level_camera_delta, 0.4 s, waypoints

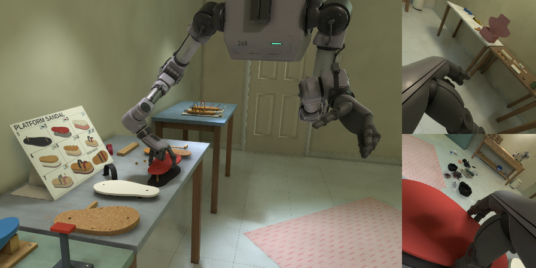R -151 462 1220, 7 100 1, 97 -7 -23, 88, tips 15 -5 125, 25 101 126, 5 96 125, -12 43 55, -28 40 51. L 330 174 686, -65 45 -61, -74 -20 64, 96, tips 15 12 123, 26 -105 124, 5 -106 125, -16 -106 122, -40 -102 103. Base. Camera 526, 1 26 97, 100 -3 0

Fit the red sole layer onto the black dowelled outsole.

R499501498500499500485t503537501i499480503m499481499r500500500l500500500 L500500500
